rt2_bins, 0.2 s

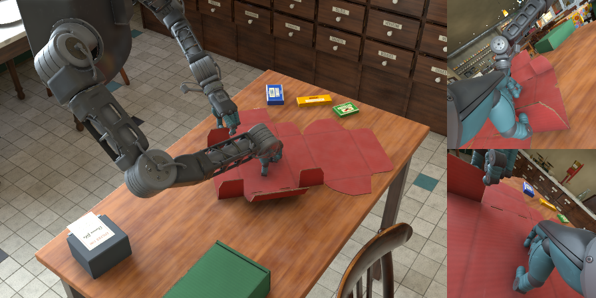R 490 -11 798, 1 1 -100, 19 98 1, 27, tips 12 18 106, 16 76 107, 6 44 74, -10 40 66. L 356 63 859, 22 -26 -94, -59 73 -34, 23, tips 18 -22 104, 16 -77 107, 6 -44 74, -10 -40 66. Base. Camera 598 -1230 1914, -15 75 -65, 99 16 -5

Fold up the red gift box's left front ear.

0 128 128 128 128 128 128 176 129 128 128 128 129 128 128 128 128 128 128 128 133 107 115 139 138 128 183 127 129 129 128 128 128 128 128 128 128 128 128 128 128 128
